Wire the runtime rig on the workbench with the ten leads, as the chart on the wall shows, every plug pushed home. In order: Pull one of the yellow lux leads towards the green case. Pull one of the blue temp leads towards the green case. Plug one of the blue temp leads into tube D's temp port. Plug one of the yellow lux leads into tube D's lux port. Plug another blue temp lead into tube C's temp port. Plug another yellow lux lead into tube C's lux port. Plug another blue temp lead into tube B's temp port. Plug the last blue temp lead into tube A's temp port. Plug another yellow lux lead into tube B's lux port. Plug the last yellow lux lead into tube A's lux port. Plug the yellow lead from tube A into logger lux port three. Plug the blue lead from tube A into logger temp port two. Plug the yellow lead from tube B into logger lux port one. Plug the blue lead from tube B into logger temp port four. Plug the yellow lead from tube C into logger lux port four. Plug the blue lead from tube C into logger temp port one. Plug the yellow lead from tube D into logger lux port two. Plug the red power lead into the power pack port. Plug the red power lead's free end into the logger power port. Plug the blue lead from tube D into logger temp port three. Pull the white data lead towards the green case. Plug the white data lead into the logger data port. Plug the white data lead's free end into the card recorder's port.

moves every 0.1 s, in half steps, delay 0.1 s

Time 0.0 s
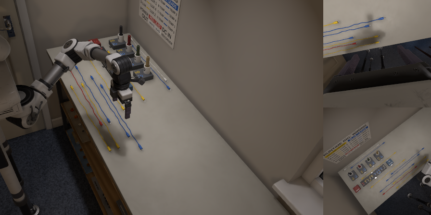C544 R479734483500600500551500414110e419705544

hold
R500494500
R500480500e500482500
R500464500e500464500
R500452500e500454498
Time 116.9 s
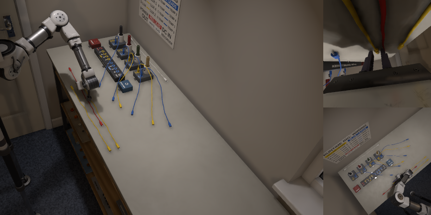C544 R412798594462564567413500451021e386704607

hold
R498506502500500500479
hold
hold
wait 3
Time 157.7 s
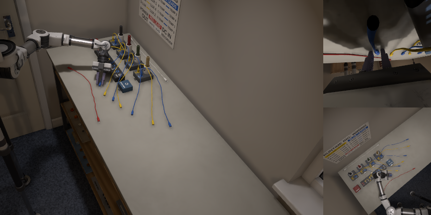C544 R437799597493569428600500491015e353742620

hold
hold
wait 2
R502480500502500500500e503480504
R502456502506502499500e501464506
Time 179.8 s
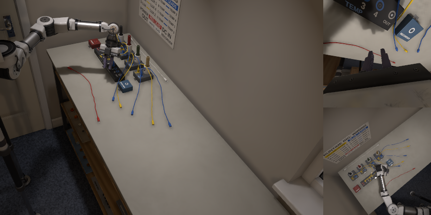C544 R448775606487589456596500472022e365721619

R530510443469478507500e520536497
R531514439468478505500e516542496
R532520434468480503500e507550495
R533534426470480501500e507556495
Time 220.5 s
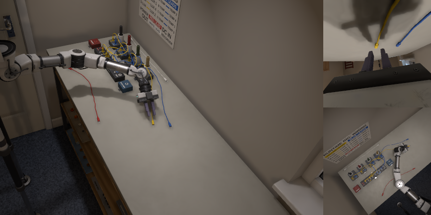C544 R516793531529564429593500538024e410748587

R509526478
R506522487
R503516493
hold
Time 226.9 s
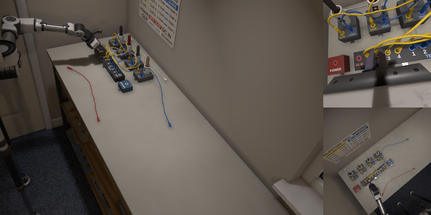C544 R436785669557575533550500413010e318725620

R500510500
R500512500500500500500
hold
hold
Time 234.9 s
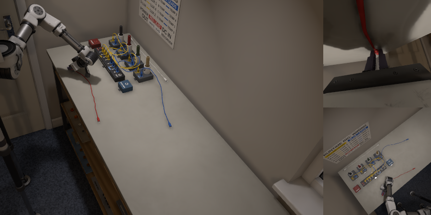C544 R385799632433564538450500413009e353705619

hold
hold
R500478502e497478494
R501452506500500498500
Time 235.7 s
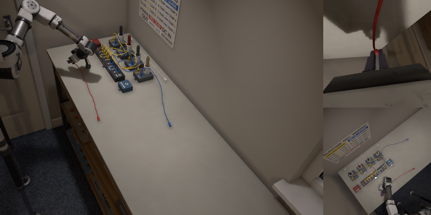C544 R385786636436570531456500410011e346696617

R509464543490476473500e457496498
R511472543492476473500e453524507
R509480543494476473500e455528507
R509486543493476471500
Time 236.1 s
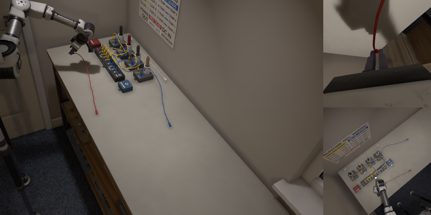C544 R388777645448584515473500404011e336696617

R508490541495476470500
R508492541498476472500
R508494541500476472500
R510496541499476470500
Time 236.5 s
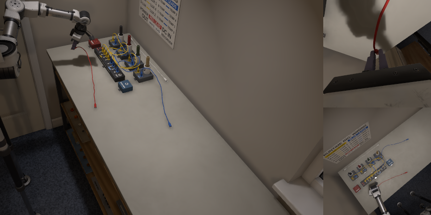C544 R389775654466594503491500400011e328700617

R510496541501476469500
R510498539502476471500
R510500539504476471500e471512496
R510502541506476471500
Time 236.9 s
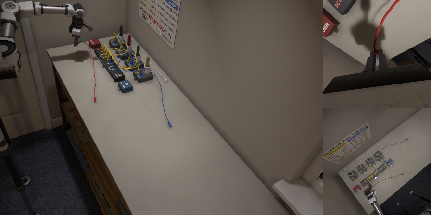C544 R392774663487599499510500400011e322705618

R510502541506476471500
R510504541508476471500
R512504541510476472500
R512504541510476472500
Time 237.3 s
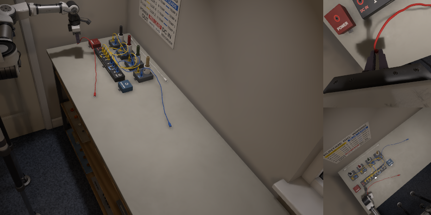C544 R394775672509600502528500404011e316709617

R515504542512476472500
R515504544512476472500e475518494
R517504544514476474500
R519504546516476475500
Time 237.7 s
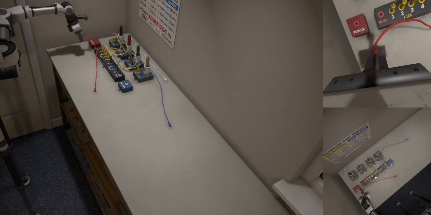C544 R397776681528595514545500411011e310714616

R524506549516476475500
R526506553516476475500
R535508555519476477500
R545510558519476479500e526514510
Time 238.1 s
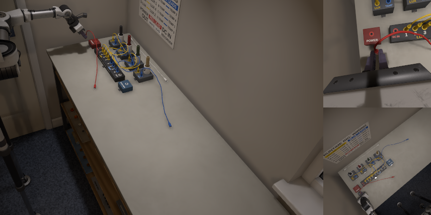C544 R402777691541586530560500420011e308719616

R554518550514484486500
R555524540509492493500
R538528524504496497500
R518526511
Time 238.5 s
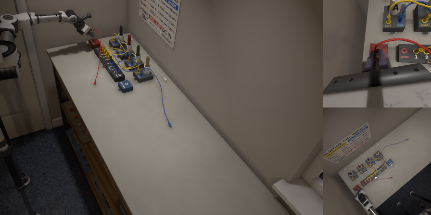C544 R413781702545578544570500428011e317724619

R505516503
hold
hold
hold
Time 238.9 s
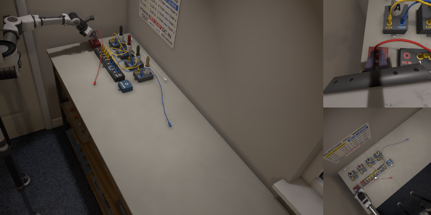C544 R416784704545577545570500429011e320726620

R500506502
R501514504
R501514504
R500510502
R500508500
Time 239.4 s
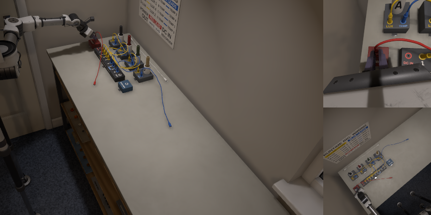C544 R416786704545577544570500429011e320728620

R500510500e502496502
R500512500
R500516500
R500514500
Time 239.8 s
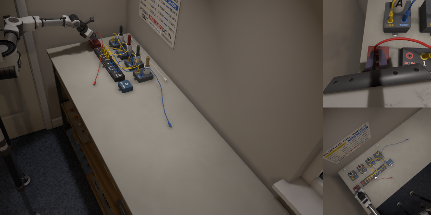C544 R416788704545577545570500429011e321727620

hold
hold
R500516498496500501500
R500520498
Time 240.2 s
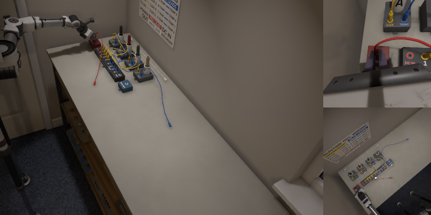C544 R415788704546577545570500429011e320728620

R500526498
R500530498
R500530498
hold
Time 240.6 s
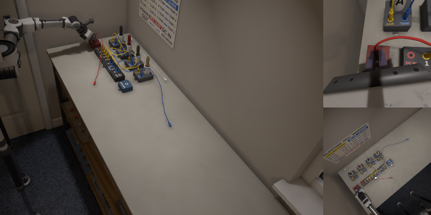C544 R415790704546576545570499429011e320729620

R500516498
R500508498
R500504498
R502502498
R502500500
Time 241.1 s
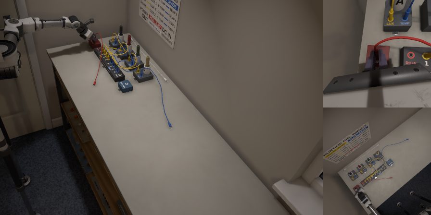C544 R415790704546577544570499429011e320729620

hold
R500500498498500500500
hold
R500500498498500500511
hold
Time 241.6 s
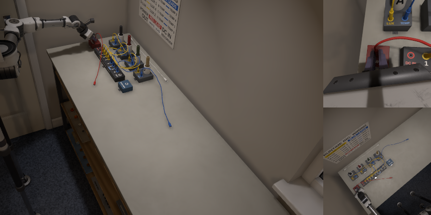C544 R415790704545578544570499429011e321729620

hold
R500500500500500500500
hold
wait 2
R488482490
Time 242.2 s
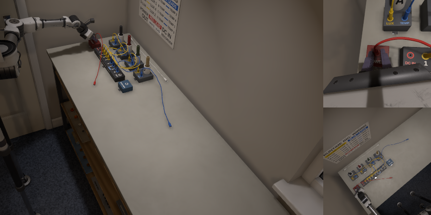C544 R416790704545578543570499429022e321729620

R476462477
R462444461498498502500e449450484
R455438446495496505500e446438480
R473458429486492512500e471438484
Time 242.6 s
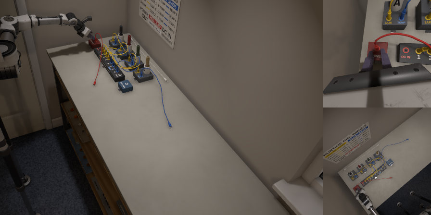C544 R411782700544578544571499429022e314723618

R495482418477486520500
R512500417473484522500
R515504427473484522500
R516504433471482521500e550468509
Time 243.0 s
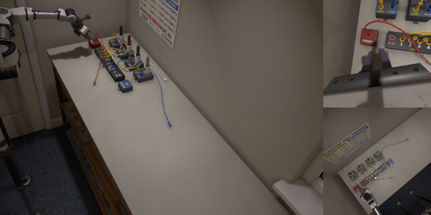C544 R408777683531588536577499436022e312711616

R517504439471482521500
R517504441471484521500
R518504443470484519500
R516504447470482517500
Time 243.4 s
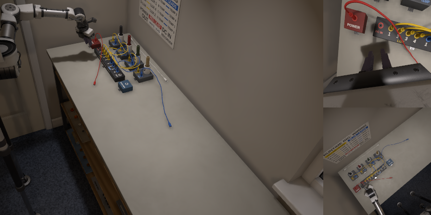C544 R411777670513597519585499447022e323707618

R516504449470482515500
R516506449468482515500e550506507
R516504449468484515500
R517504451470484513500
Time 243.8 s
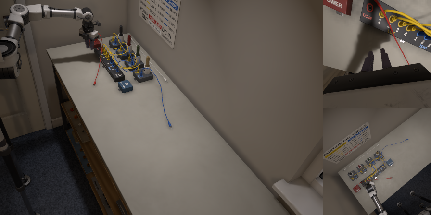C544 R414778658500600497591499459022e334708620

R515506451469482511500
R515506451467482511500
R517506451467484509500
R516508449467484509500e531526503
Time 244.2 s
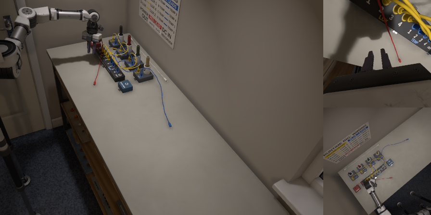C544 R418779647492596473596500472022e342712621

R516508447467482507500e527524504
R518508445466482505500
R518510445466482505500
R519512440466484503500
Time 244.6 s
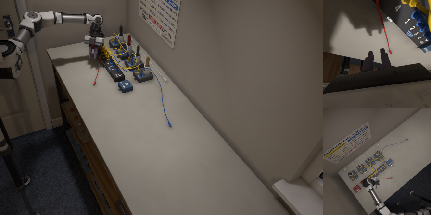C544 R421781636492586449599500484022e347718622

R520514434466484503500
R521520424468484501500e490540502
R522528420470484501500e486540500
R518534432482490501500
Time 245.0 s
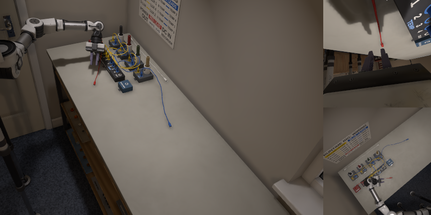C544 R426784621498570429600500497022e347728623

R511534450
R504520473
hold
hold
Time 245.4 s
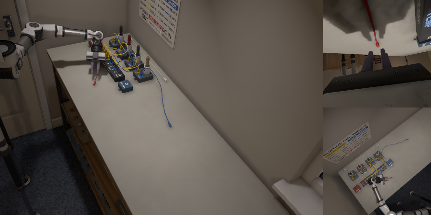C544 R428790610500565424600500501022e345733622

hold
R502514475
R505528453500502500500
R505532453
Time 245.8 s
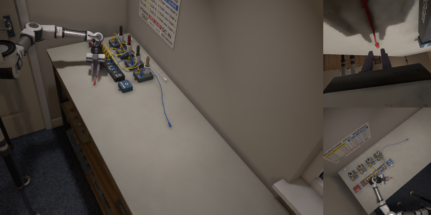C544 R428792606500565424600500501022e344734622

R503530465e496510499
R501524480
R501518492
R499510496
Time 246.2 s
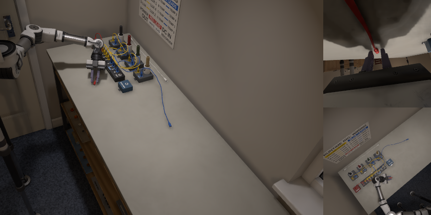C544 R429798600500565424600500500022e344737622

hold
hold
R500502498500500500479
hold
hold
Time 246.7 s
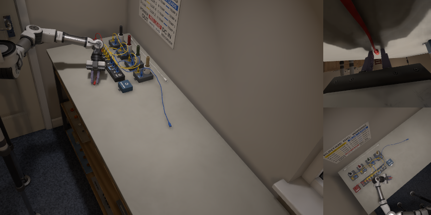C544 R429799599500565424600500500021e344737622

hold
R500502500
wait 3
R500478502
R499452506502502500500
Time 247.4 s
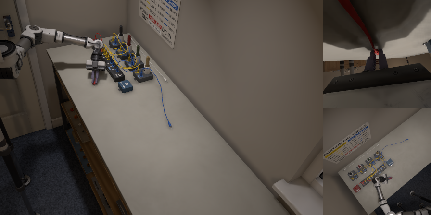C544 R429799599500564424600500500011e344737622

R495430521512508500500e501444504
R491424534522516499500e509428503
R491434544528520498500e508426499
R489452550530520497500
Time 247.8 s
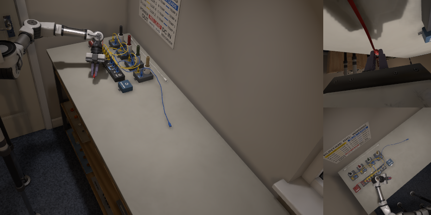C544 R428786604496571430600500494011e344727623

R488464552532522497500
R488474552532522495500
R488482550531522493500
R488486550531522491500
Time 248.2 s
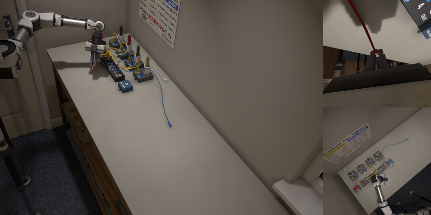C544 R425777615489585449598500478011e345715622

R488490550531522491500e487464494
R488492550531520489500e481464493
R488494550530520487500
R489496550530520487500
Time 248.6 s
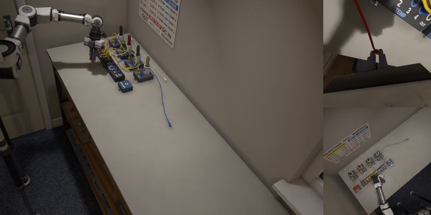C544 R423775626489595472593500463011e342708621

R489498550528520488500
R488500550528522486500
R488502550528522484500e454488493
R488502550528522482500e452492493
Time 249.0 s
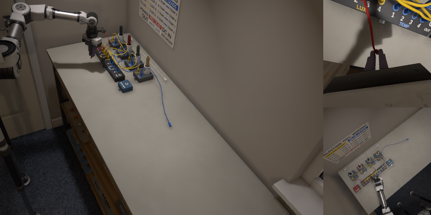C544 R420774637496600495586500448011e334705620

R489502550526520482500e450500493
R490504552525520480500e450506493
R490504554525522478500
R490504554525522478500
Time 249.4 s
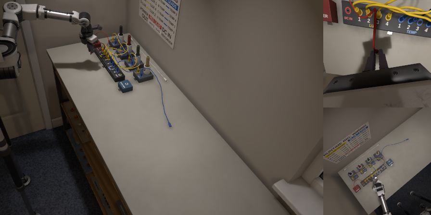C544 R418775648511598514576500435011e324705618

R492504556523520476500
R493506560521520477500e450532491
R496506565521520477500e452540491
R498506569520520475500e458548492
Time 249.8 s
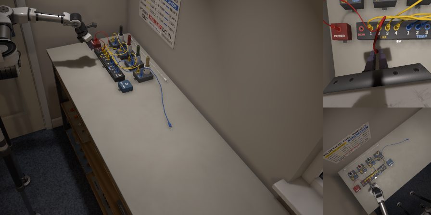C544 R416776660531591526565500424011e313711616

R510508577520522473500e475558498
R522512580518520475500
R541520567511512482500
R552526549505506491500
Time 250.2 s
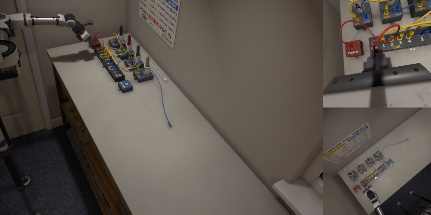C544 R419778677552579532552500414011e308723616

R542528526
R522524511e523512507
R506514501e509500503
hold
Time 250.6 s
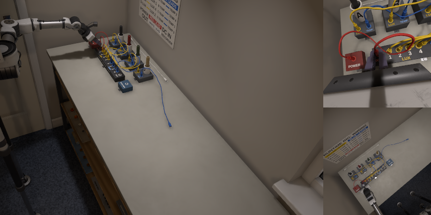C544 R427784684556576532549500413011e316730619

hold
hold
R500506502
R501512504
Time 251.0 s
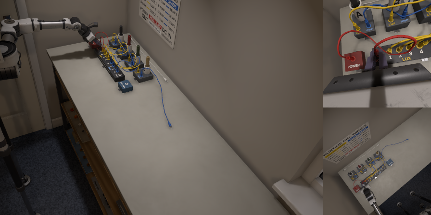C544 R427784684556576532549500413011e316729619

R502514502
R500510500
R500508500
R500510500
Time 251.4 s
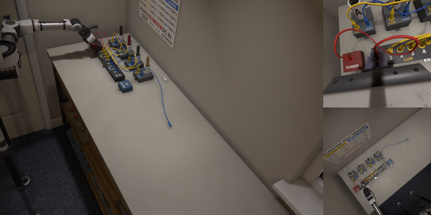C544 R427787684556576532549500413011e316731619

R500512500
R500516500
hold
hold
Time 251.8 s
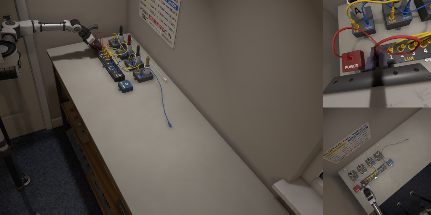C544 R427788684557576532549500413011e316732619

R500516500
R500520500
R500524500499500504500
R500528500
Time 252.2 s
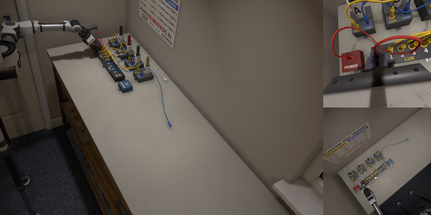C544 R427788684557575532549500413011e316733619

R500528500
hold
R498514500
R500506500
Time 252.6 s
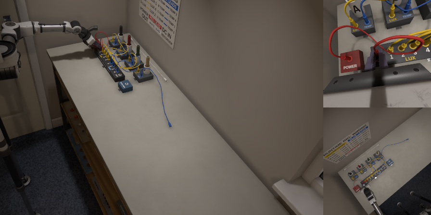C544 R427790684557576533549501413011e316733619

R500502500
R500500500
R500498500
hold
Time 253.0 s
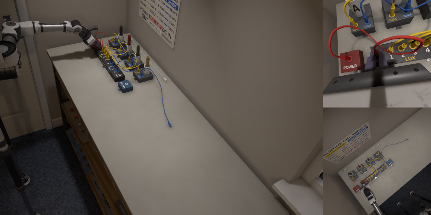C544 R427790684556577532549501413011e317733619

hold
hold
R500498500500500500511
hold
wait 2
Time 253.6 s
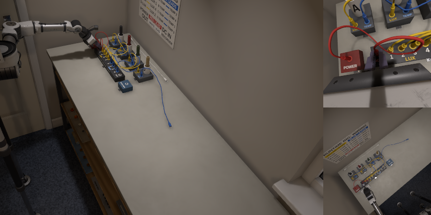C544 R427789684555577532549500413017e317733619

hold
hold
R489486494e483484495
R475468484e468476491
R457450472e447468484
